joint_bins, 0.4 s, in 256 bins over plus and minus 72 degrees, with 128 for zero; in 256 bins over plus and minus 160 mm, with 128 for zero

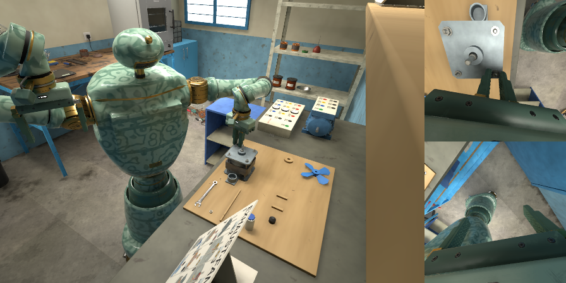R joints 154 64 -93 122 -105 148 -173, 318 -278 316, 0 0 -100, 0 -100 0, 110. L joints 101 76 -74 138 -122 125 -55, 352 300 119, 0 0 -100, -96 -27 0, 17. Torso joints 238. Base. Camera 946 -193 633, -71 44 -56, 51 86 3

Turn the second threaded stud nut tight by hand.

128 128 128 128 128 128 128 255 119 127 138 128 125 131 217 40 128 128 128 128
